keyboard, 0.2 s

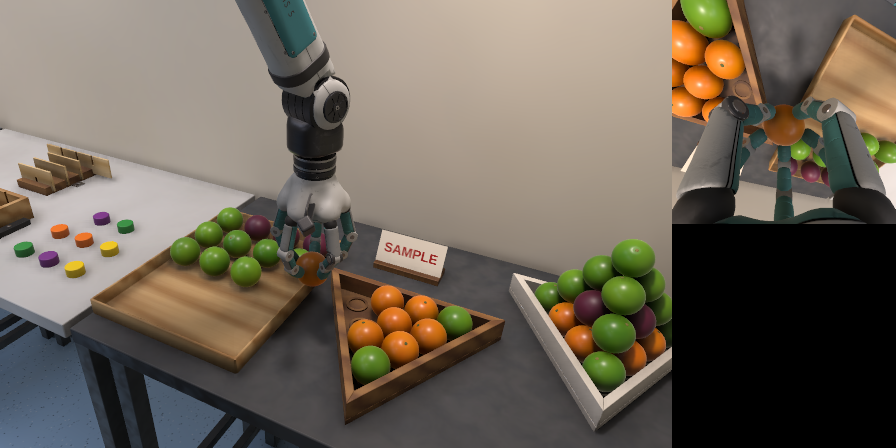R -21 433 650, -1 100 1, -53 -1 85, 44, tips 0 -30 146, 29 -9 147, 18 25 146, -17 24 146, -29 -9 147. Base. Camera 1404, 2 49 87, 100 -4 0

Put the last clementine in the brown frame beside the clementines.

> d43 f5 s12 e2 x15
